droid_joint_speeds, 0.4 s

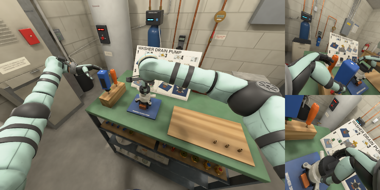R joints 102 24 -69 78 86 -95 98, 586 81 141, -1 2 -100, 99 15 -1, 51, tips 13 6 105, 20 71 105, 5 70 105. L joints 65 55 -6 40 147 -113 39, 614 354 192, -30 -85 -43, -95 30 6, 70, tips 13 2 105, 20 -80 105, 5 -81 105. Torso joints 194. Base. Head 10 32. Camera 181 17 478, 72 14 -68, 17 -99 -3

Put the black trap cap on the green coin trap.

[0.42, -0.61, -0.41, -0.96, 0.94, -1.12, 2.05, 0.55, 0.000, 0.000, 0.000, 0.000, 0.000, 0.000, 0.000, 0.000, 0.000, 0.00, 0.00, 0.00, 0.00, 0.00, 0.00, 0.00, 0.13, 0.000, 0.000, 0.000, 0.000, 0.000, 0.000, 0.000, 0.000, 0.000, 0.000, 0.000, 0.000, 0.000, 0.00, 0.00]
